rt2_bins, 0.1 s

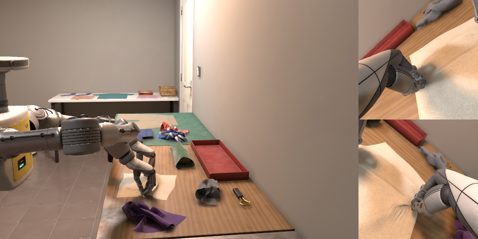R 603 -81 18, 0 0 -100, 100 1 0, 0, tips 17 43 135, 23 53 135, 7 55 135, -11 52 131. L 612 112 17, 0 0 -100, -100 8 0, 0, tips 18 -48 134, 26 -55 136, 5 -47 133, -11 -53 132. Base. Camera 601 -1314 571, 11 97 -21, 99 -11 1

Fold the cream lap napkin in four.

0 128 128 128 128 128 128 255 128 128 128 128 128 128 128 128 128 128 128 128 129 128 131 128 128 127 168 127 141 129 128 117 128 128 118 128 128 119 128 128 128 128
